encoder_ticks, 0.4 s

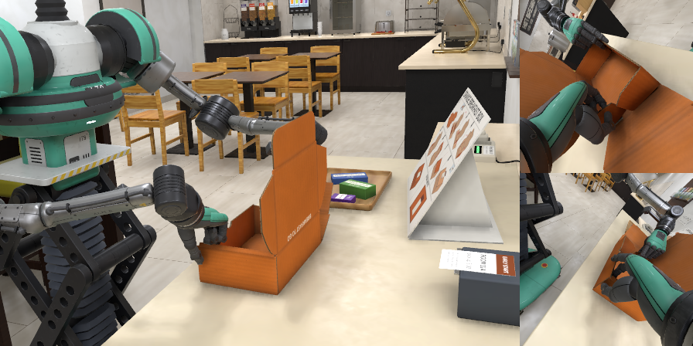R joints 27 35 -30 93 85 -85 -69, 410 -123 55, -6 13 -99, -13 98 14, 35, tips 15 46 122, 19 123 115, 4 69 129, -10 43 56, -22 41 51. L joints 38 30 -37 78 82 -73 -82, 510 116 41, 20 -12 -97, 12 99 -10, 0, tips 20 -36 106, 19 -51 107, 7 -45 62, -10 -43 56, -22 -42 50. Torso joints 355. Base. Camera 943 -921 495, -43 86 -28, 90 43 -5
2361,2448,1702,3103,3019,1083,1263,35,15,46,122,19,123,115,4,69,129,-10,43,56,-22,41,51,2475,2394,1631,2937,2978,1221,1117,0,20,-36,106,19,-51,107,7,-45,62,-10,-43,56,-22,-42,50,355,0,0,2048

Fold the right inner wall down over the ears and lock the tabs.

2360,2447,1702,3103,3018,1086,1267,20,21,64,114,13,126,112,4,59,126,-10,43,55,-22,41,51,2471,2390,1627,2926,2978,1223,1106,0,19,-55,96,23,-33,93,7,-45,62,-10,-42,56,-22,-42,51,355,0,0,2048
